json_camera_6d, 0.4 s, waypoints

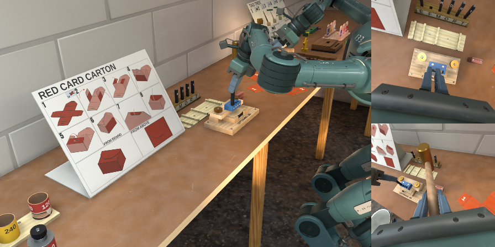R 302 -263 1363, -71 61 35, 3 -47 88, 23. L 162 -122 1246, -26 73 63, 58 -40 71, 8. Base. Camera 613, -4 -88 -47
{"right": {"position": [0.302, -0.263, 1.363], "rotation": [-0.702, -0.639, -0.315, 0.028, -0.467, 0.884], "gripper": 0.023}, "left": {"position": [0.162, -0.122, 1.246], "rotation": [-0.771, -0.550, 0.321, 0.582, -0.404, 0.706], "gripper": 0.008}, "base": [0.000, 0.000, 0.000]}

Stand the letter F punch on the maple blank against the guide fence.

{"right": {"position": [0.303, -0.265, 1.362], "rotation": [-0.685, -0.653, -0.324, 0.029, -0.468, 0.883], "gripper": 0.000}, "left": {"position": [0.164, -0.102, 1.256], "rotation": [-0.771, -0.550, 0.321, 0.582, -0.404, 0.706], "gripper": 0.007}, "base": [0.000, 0.000, 0.000]}
